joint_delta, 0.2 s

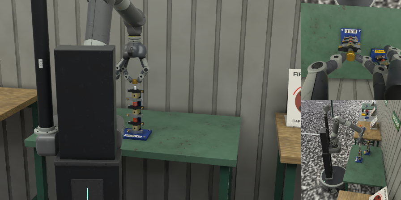R joints 33 6 16 110 -23 76 -115, 487 -136 289, 0 0 -100, 22 98 0, 20, tips 0 -24 176, 30 95 176, 0 20 178, -30 98 175. Torso joints 714. Base. Camera -1556 -236 757, 96 1 -27, 1 -100 1

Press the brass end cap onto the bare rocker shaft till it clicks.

R501508499502502494500485t500517494i500500500m500475489r500500500 B500500500
